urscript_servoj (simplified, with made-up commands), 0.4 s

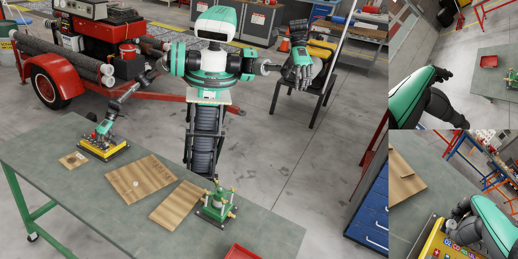R joints -33 41 34 103 36 -55 23, 321 -576 102, 0 0 -100, 84 -55 0, 18, tips 15 32 124, 21 64 125, 4 65 125, -13 59 122, -28 62 109. L joints 106 39 -51 71 61 -108 27, 537 288 643, 0 0 -100, -99 -12 0, 96, tips 15 12 123, 21 -106 124, 4 -106 125, -13 -107 122, -28 -104 102. Torso joints 442. Base. Camera 1637 -149 1103, -83 4 -55, 0 100 7
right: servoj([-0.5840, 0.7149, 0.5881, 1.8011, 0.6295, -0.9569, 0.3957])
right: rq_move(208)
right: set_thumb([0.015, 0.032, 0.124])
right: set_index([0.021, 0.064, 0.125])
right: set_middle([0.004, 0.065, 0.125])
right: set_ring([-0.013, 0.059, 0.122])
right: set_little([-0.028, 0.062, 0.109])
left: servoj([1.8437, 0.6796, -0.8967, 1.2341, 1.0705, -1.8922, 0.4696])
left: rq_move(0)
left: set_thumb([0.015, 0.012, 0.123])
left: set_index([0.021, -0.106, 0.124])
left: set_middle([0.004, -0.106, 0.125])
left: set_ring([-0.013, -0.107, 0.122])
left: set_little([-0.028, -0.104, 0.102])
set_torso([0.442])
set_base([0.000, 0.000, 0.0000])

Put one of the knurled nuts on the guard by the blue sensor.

right: servoj([-0.5731, 0.7095, 0.5688, 1.7789, 0.6201, -0.9359, 0.3925])
right: rq_move(248)
right: set_thumb([0.016, 0.039, 0.122])
right: set_index([0.020, 0.059, 0.124])
right: set_middle([0.004, 0.062, 0.124])
